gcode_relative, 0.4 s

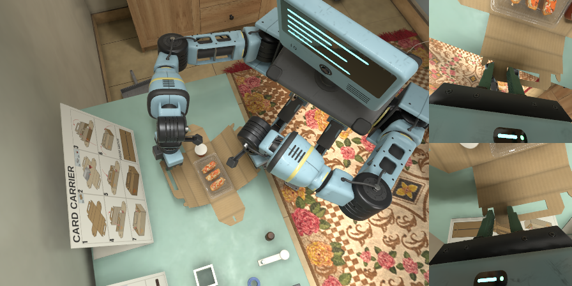R 615 -263 110, 18 -9 -98, 43 90 -1, 29. L 427 -53 109, -12 6 -99, -42 -91 0, 29. Base. Camera 787 69 1016, -32 -26 -91, -63 78 0

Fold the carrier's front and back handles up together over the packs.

T1 G91 G1 X-11.8 Y5.3 Z9.4 A-1.6 B-3.7 C0.0 S25.7
T2 G91 G1 X12.2 Y-5.9 Z9.9 A1.4 B3.5 C0.2 S26.1
